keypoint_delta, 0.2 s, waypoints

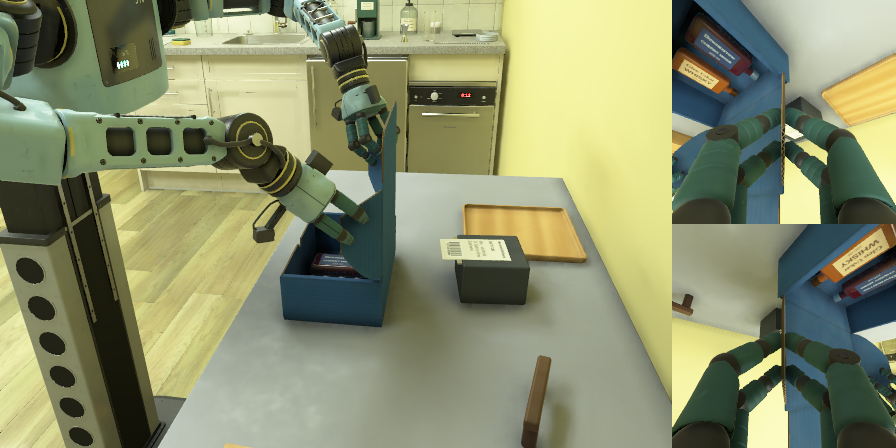R 10 355 735, 62 70 35, -49 0 87, 0, tips 18 -7 131, 19 6 130, -19 7 131, -19 -6 130. L 74 346 1021, 32 87 -38, 78 -1 63, 0, tips 19 6 131, 19 -8 131, -19 -7 131, -19 6 130. Base. Camera 549, -1 43 90, 100 3 0

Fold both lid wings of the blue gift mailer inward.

R487501534514499456524499460t500514493i500479488m500479488r500520488 L482500481518499524526499517t500484491i500522488m500522488r500480488 B500500500
